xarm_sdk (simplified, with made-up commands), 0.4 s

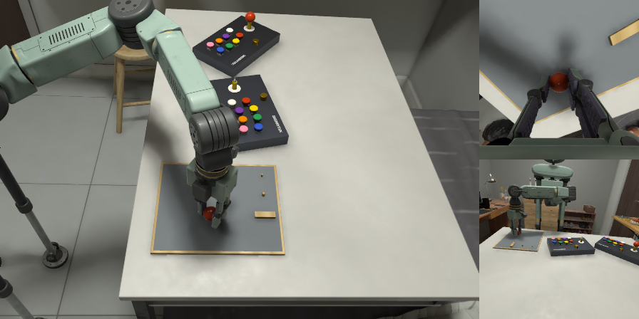R 695 -219 41, 0 0 -100, 81 -59 0, 29. Camera 649 -707 789, 13 64 -76, 99 -11 7
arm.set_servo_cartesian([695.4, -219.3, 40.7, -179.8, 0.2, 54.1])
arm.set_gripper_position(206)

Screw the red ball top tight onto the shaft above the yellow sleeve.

arm.set_servo_cartesian([709.9, -158.7, 68.7, -180.0, 0.2, 64.1])
arm.set_gripper_position(140)
